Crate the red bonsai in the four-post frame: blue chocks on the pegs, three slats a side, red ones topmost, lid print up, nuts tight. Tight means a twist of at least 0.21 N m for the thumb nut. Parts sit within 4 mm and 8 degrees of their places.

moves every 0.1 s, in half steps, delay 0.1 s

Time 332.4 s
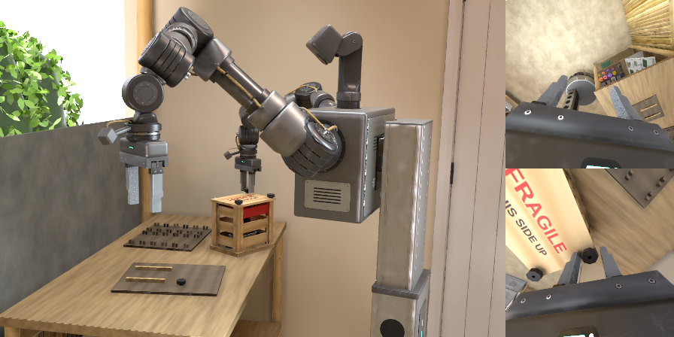C509 R497609797500600500424500565038e554519786 L450565524501600500438501578080e463479584

R500500500500382500500e497498499
R500498500500380500500e500500500
R500500500500382500500
R500500500500382500500e501506502
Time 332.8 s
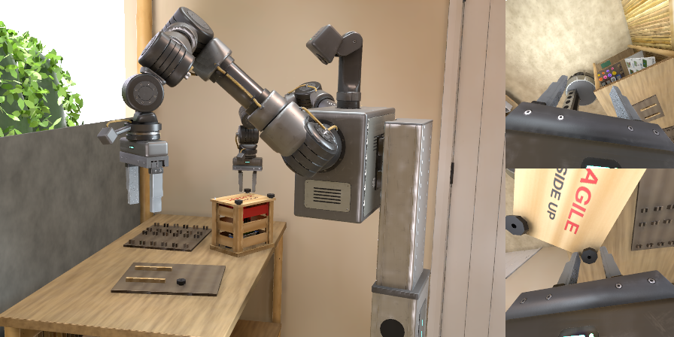C509 R497610797500600500401500488038e554519786 L450565524501600500438501578080e463480584

R500500500500382500500
R503500501500382500500e503506503
R500500500500382500500
R500500500500382500500e503502501
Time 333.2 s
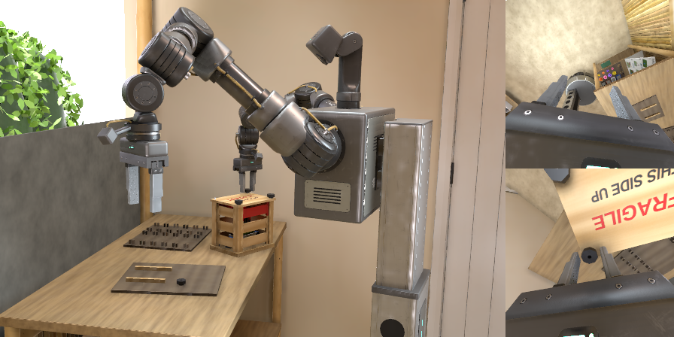C509 R497610798500600500442500419038e554519786 L450565524501600500438501578080e463479584

R500500500500382500500
R502500499500380500500e503500501
R500498500500380500500
R500500500500382500500e503500501
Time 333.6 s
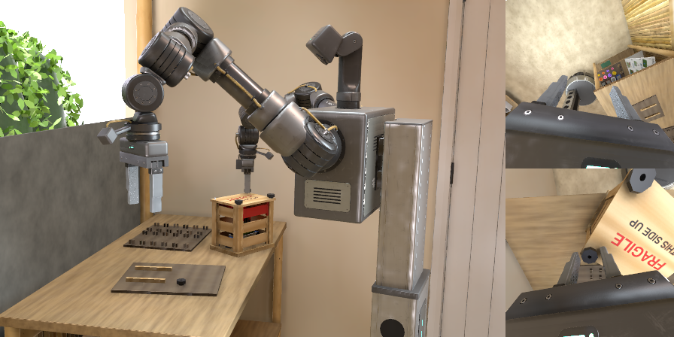C509 R497610797500600500521500402038e554519786 L450565524501600500438501578080e463479584

R500500500500382500500e503502501
R500500500500396500462
R500500500500472500500
R500498500500558500500
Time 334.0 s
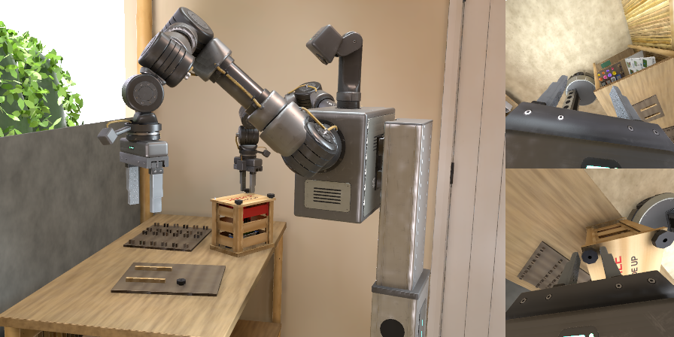C509 R497609797500600500573500431031e554519786 L450565524501600500438501578080e463479584

R502500499500608500500
R500500500500620500500
R500500500500620500500
R500500500500610500500
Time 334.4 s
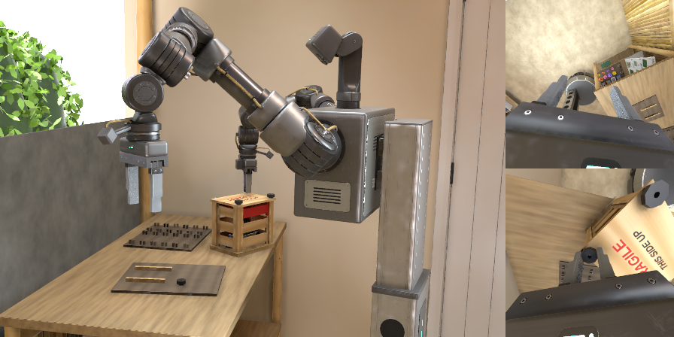C509 R497610797500600500503500400026e555523787 L450565524501600500438501578080e463479584

R500500500500574500500
hold
hold
hold
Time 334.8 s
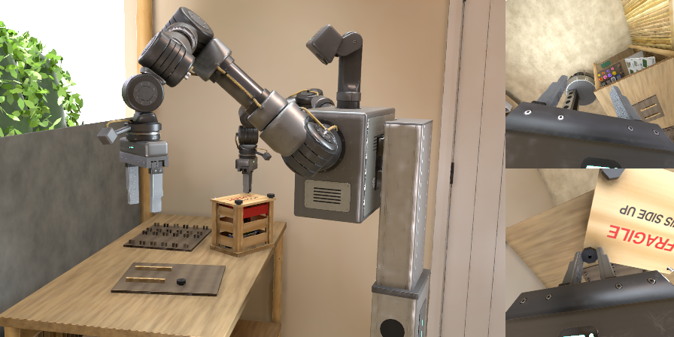C509 R497610798500600500471500404026e555524788 L450565524501600500438500578080e463479584

R500500500500544500500e504490499
R500500500500590500500
R500500500500614500500e502496499
R500500500500616500500e502496499
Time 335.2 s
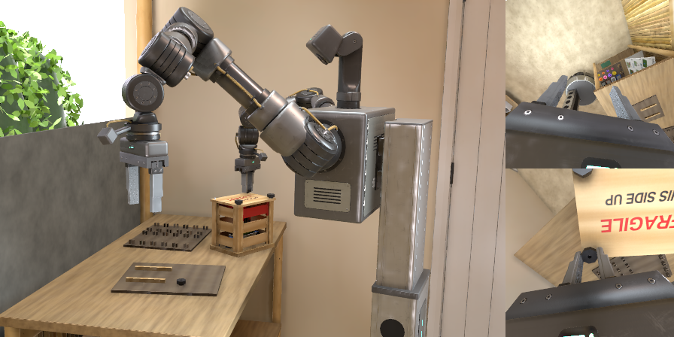C509 R497610798500600500436500423026e555524788 L450565524501600500438501578080e463479584

R499500498500616500500
R499500498500616500500e500500500
R499500498500618500500
R499500498500616500500e500500500
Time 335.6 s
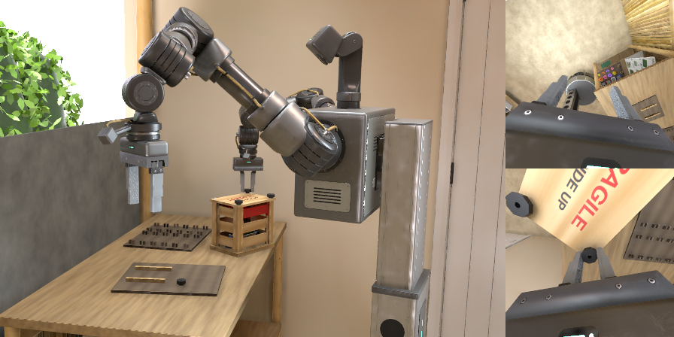C509 R497610798500600500400500504026e555524788 L450565524501600500438501578080e463480584

R499500498500616500500e497496499
R499500498500616500500
R499500498500618500500e500500500
R499498498500616500500e502496499
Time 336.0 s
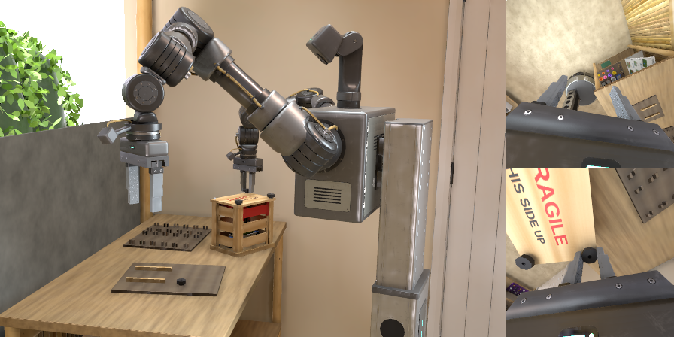C509 R497610798500600500434500575026e555524788 L450565524501600500438501578080e462479584

R499498498500616500500
R500498500500616500500e500500500
R500498500500618500500
R500498500500616500500e502496499
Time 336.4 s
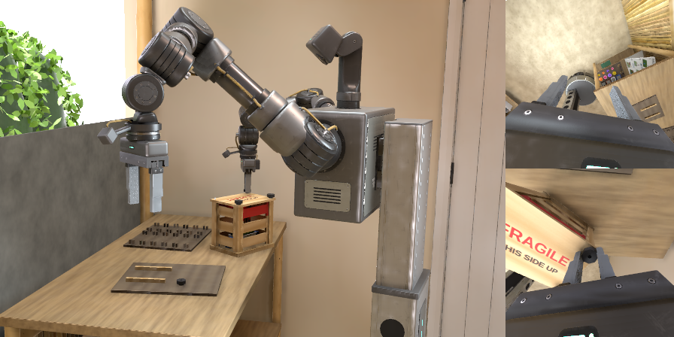C509 R497610797500600500510500600026e555524788 L450565524501600500438501578080e463479584

R500498500500616500500e502496499
R500498500500602500512
R500498500500526500500
R500498500500442500500e497490497
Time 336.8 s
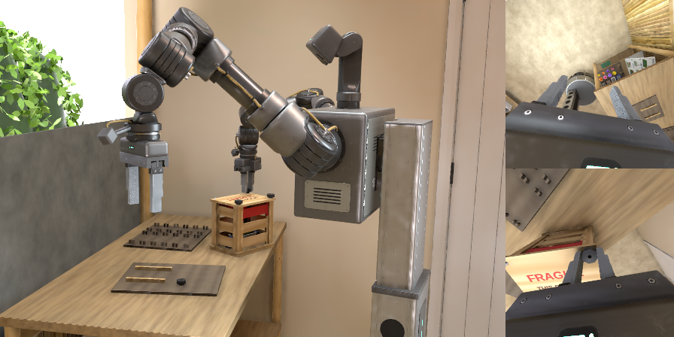C509 R497610797500600500563500578030e555524788 L450565524501600500438501578080e463480584

R500498500500394500500
R500500500500382500500
R502502499500382500500e498480494
R502500499500380500500
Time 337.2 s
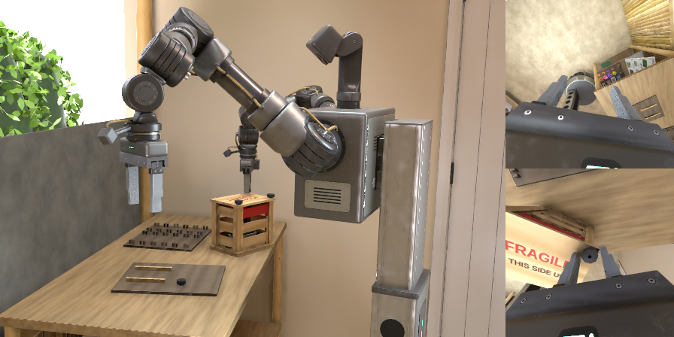C509 R497610797500600500501500600038e554522787 L450565524501600500438500578080e463479584

R500500500500382500500e499490496
R500500500500382500500
R500500500500380500500e500500500
R500498500500380500500
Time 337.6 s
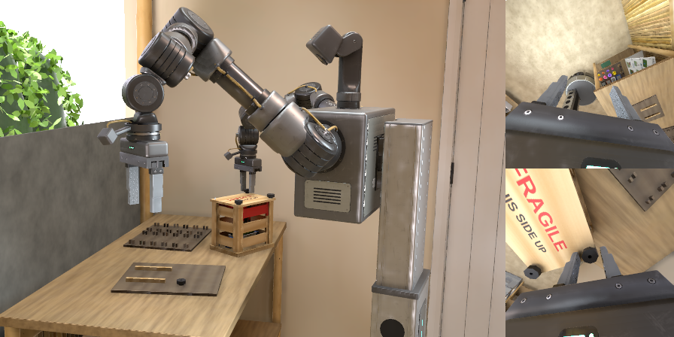C509 R497609797500600500420500560038e554519786 L450565524501600500438501578080e463479584

R500500500500382500500e504498500
R500500500500382500500e503504501
R500500500500382500500
R500500500500382500500e503502501
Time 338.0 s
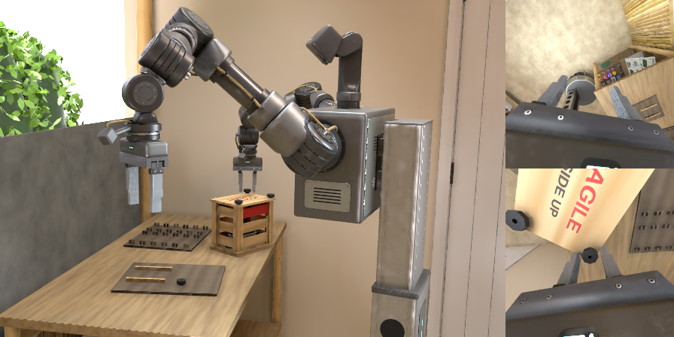C509 R497610798500600500402500481038e554519786 L450565524501600500438501578080e463480584

R500500500500382500500
R502500499500384500500e503504503
R500498500500382500500
R500500500500382500500e503502501
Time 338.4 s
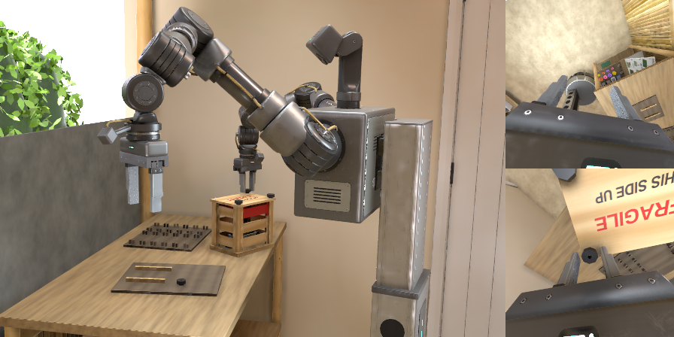C509 R497610797500600500447500415038e554519786 L450565524501600500438501578080e462479584

R500500500500382500500
R500500500500382500500e503502501
R500498500500382500500
R502500499500382500500e503500501
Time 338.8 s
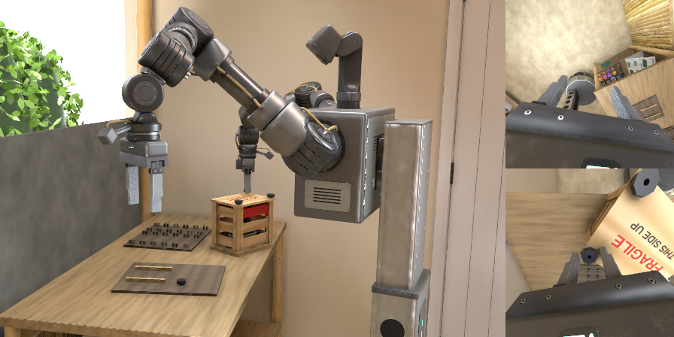C509 R497610797500600500526500404038e554519786 L450565524501600500438501578080e463479584

R500500500500380500500e503502501
R500500500500396500462
R500500500500472500500
R500500500500558500500
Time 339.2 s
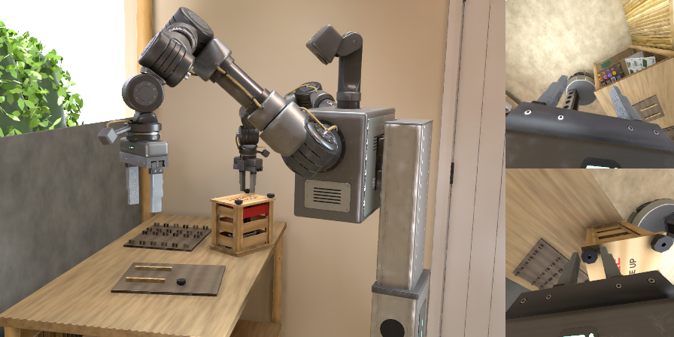C509 R497609797500600500576500436031e554519786 L450565524501600500438501578080e463479584

R500500500500608500500
R500500500500620500500
R500500500498620501500
R500500500500610500500
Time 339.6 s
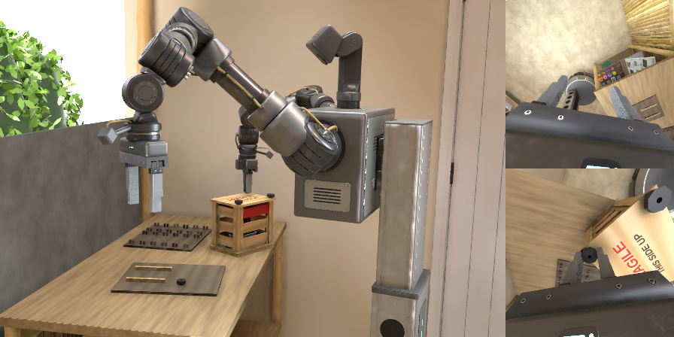C509 R497610797500600500519500402026e554522787 L450565524501600500438501578080e463479584

R500500500500572500500
hold
hold
hold
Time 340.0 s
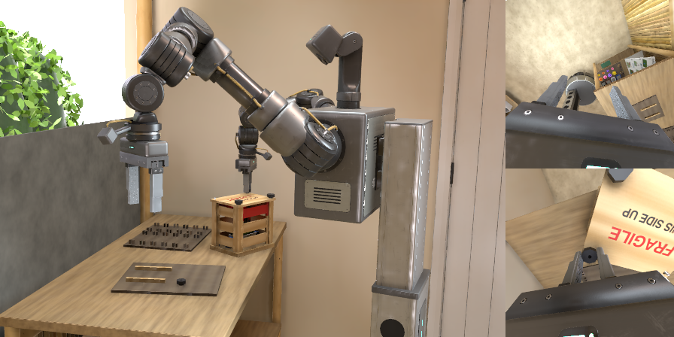C509 R497610797500600500477500403026e555524788 L450565524501600500438500578080e463479584

R500500500500544500500e504490499
R500500500500588500500
R500500500500610500500e502496499
R500500500500610500500e502496499
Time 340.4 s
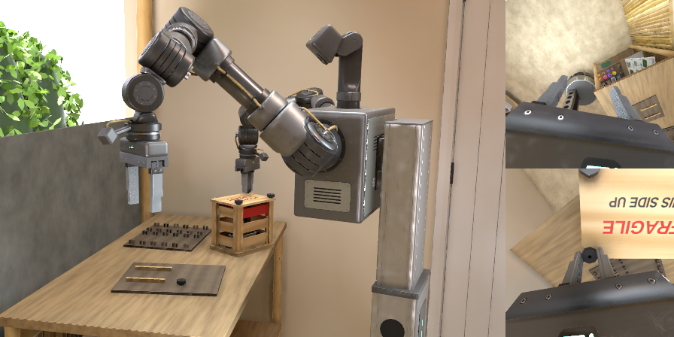C509 R497610797500600500434500425026e555524788 L450565524501600500438501578080e463479584

R500500500500612500500
R500500500500612500500e503502501
R500500500500612500500e502496499
R500500500500612500500
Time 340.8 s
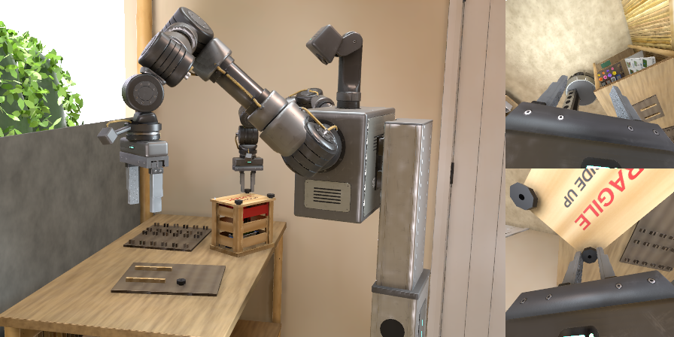C509 R497610798500600500400500493026e554523787 L450565524501600500438501578080e463479584

R500500500500612500500e504498500
R500500500501612502500
R500500500501612502500e503500501
R500500500500614500500e502494499
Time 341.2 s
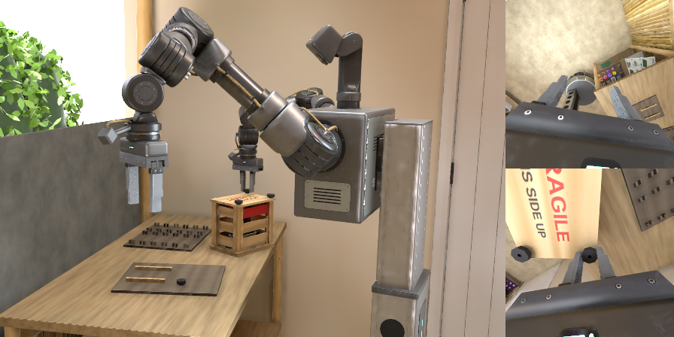C509 R497610797500600500424500565026e555524788 L450565524501600500438501578080e463480584

R500500500500612500500
R500498500500612500500e500500500
R500498500500614500500e500500500
R500498500500614500500
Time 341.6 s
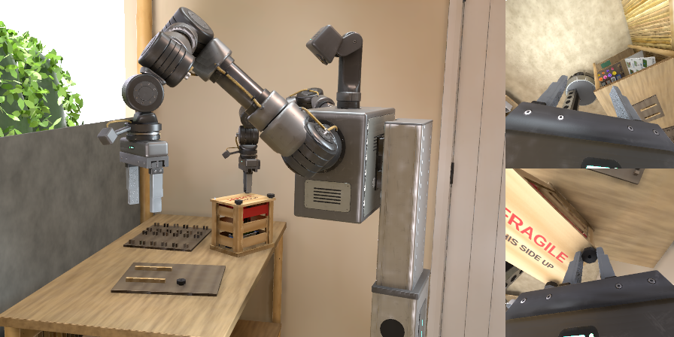C509 R497610797500600500493500600026e555523788 L450565524501600500438501578080e463480584

R500498500500612500500e500498500
R500498500500612500500
R500498500500612500500e503502501
R500498500500598500512
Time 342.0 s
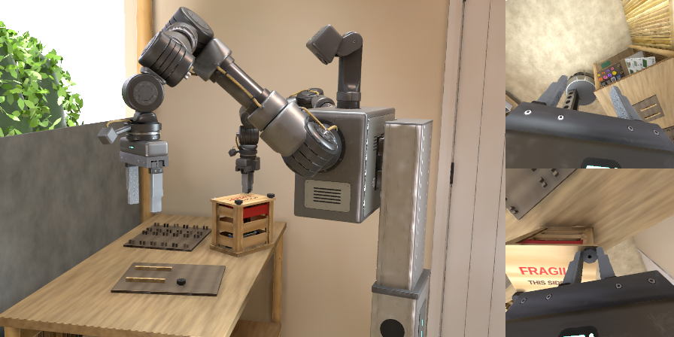C509 R497610797500600500565501576026e555524788 L450565524501600500438501578080e463479584

R500498500500526500500
R500498500500448500500
R502498499502402499500
R502500499502392499500e493482494
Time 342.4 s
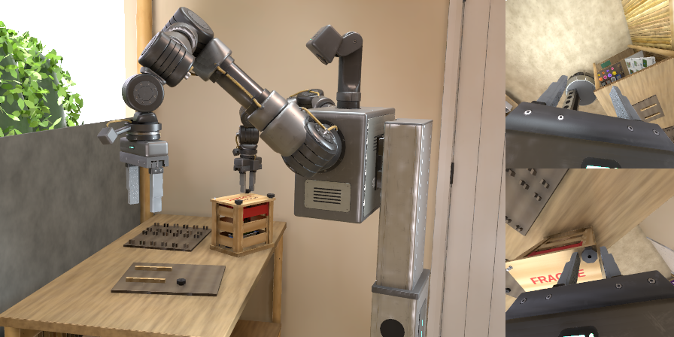C509 R497609798500600500553500585038e555524788 L450565524501600500438501578080e463479584

R500500500500390500500
R500500500499392498500
R500500500500392500500e493482494
R500500500500390500500
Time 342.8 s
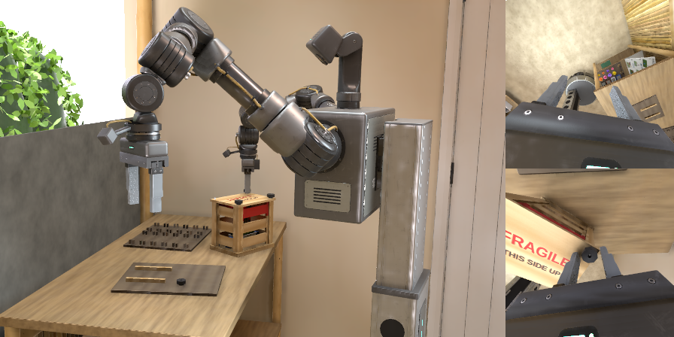C509 R497609798500600500489500599038e555521787 L450565524501600500438501578080e463480584

R502500499500390500500e499494498
R500500500500392500500
R500500500500392500500
R500498500500392500500e500498500
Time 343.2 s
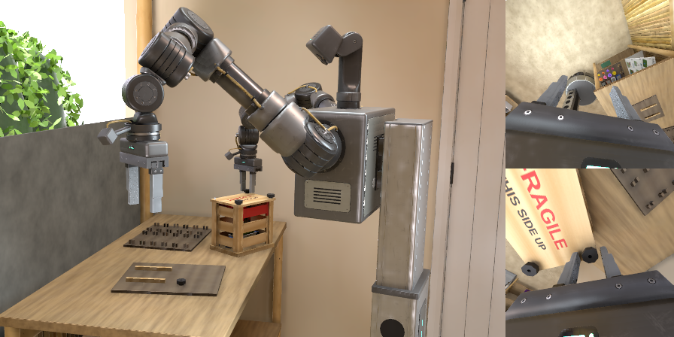C509 R497610797500600500423500564038e554519786 L450565524501600500438500578080e463480584

R502500499500392500500
R500500500500392500500e505504502
R500500500500390500500
R500500500500390500500e503502501
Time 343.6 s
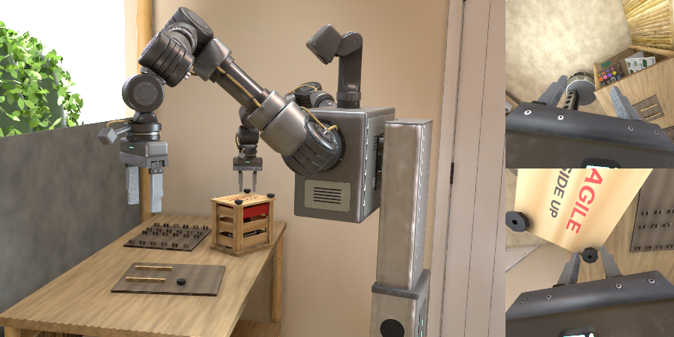C509 R497610797500600500401500484038e554519786 L450565524501600500438501578080e462480584

R500500500500392500500
R500500500500392500500e503502501
R500500500500390500500
R500500500500392500500
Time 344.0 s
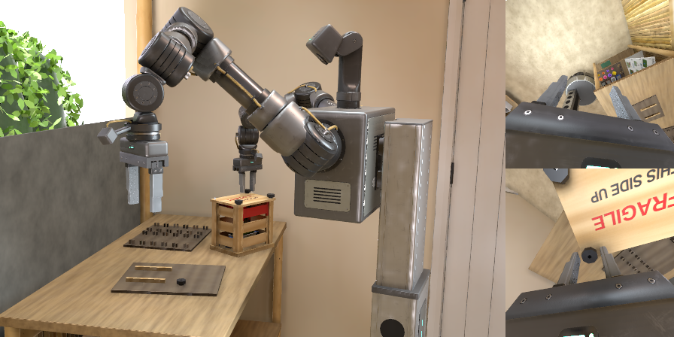C509 R497610797500600500440500420038e554519786 L450565524501600500438501578080e462479584

R500498500500392500500e503502501
R500498500500406500462
R502500499500478500500
R500500500500558500500
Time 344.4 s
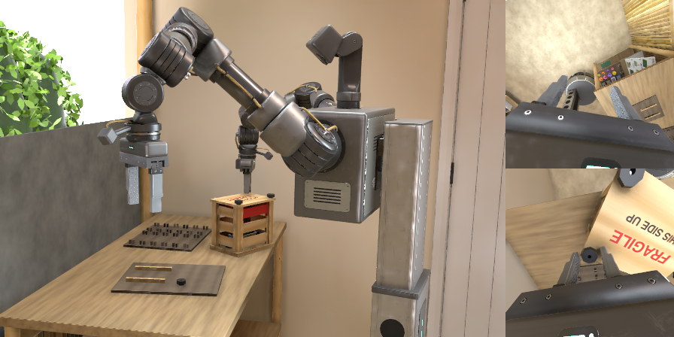C509 R497609797500600500490500400033e554519786 L450565524501600500438501578080e463479584

R500500500500606500500
R500500500501616502500
R500500500501614502500
R500500500500606500500
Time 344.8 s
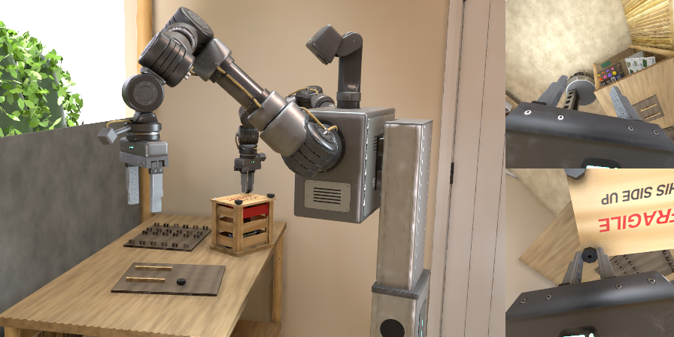C509 R497609797500600501424501435026e555523787 L450565524501600500438501578080e463479584

R500500500498570501500
R500500500500530500500
R500500500500506500500
hold
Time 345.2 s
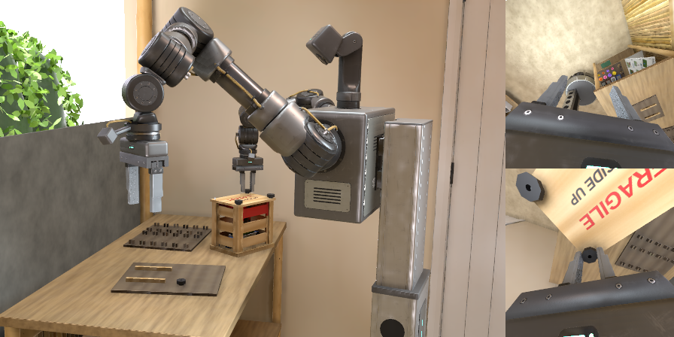C509 R497609797500600500408500462026e555525788 L450565524501600500438500578080e463479584

hold
R500500500500544500500e501488497
R500500500500588500500
R500500500500612500500e502496499
R501500502500608500500e502496499
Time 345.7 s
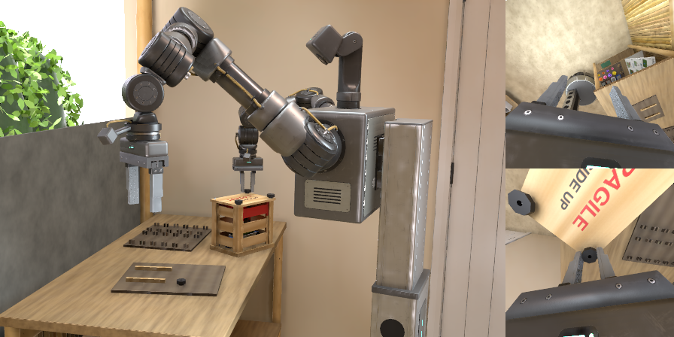C509 R497609797500600500401500490026e555524787 L450565524501600500438501578080e463480584

R501500502500578500500
R501500502500546500500
R501500502501524502500
R501500502501520502500
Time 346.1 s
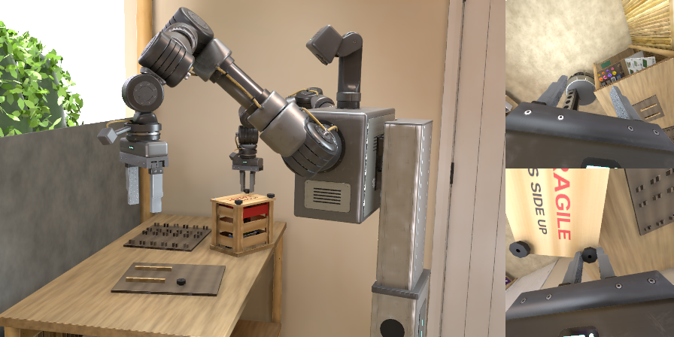C509 R497609797500600500410501544026e555524787 L450565524501600500438500578080e463480584

R500500500500518500500
R500500500502522499500
R500500500502534499500e501488497
R501500502500548500500
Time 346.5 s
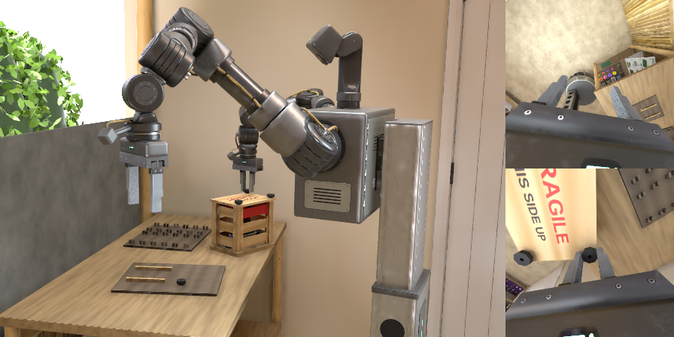C509 R497609797500600500419500559026e555524787 L450565524501600500438501578080e463480584

R501500502500556500500
R501500502500558500500
R501500502500558500500
R500500500500558500500e502494499
